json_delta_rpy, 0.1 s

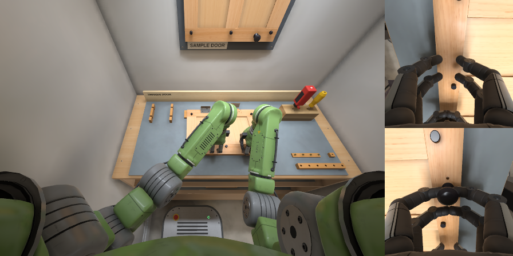R 422 -269 54, 0 0 -100, -100 0 0, 9, tips 18 -14 131, 18 12 131, -18 6 130, -18 -6 129. L 425 -110 68, 0 0 -100, 100 -1 0, 22, tips 19 19 147, 18 -19 147, -18 -19 147, -18 20 146. Base. Head 0 56. Camera 104 -2 707, 56 0 -83, 0 -100 0

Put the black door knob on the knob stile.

{"right": {"position": {"x": 0.5, "y": -2.9, "z": -1.0}, "grip": 0.00}}
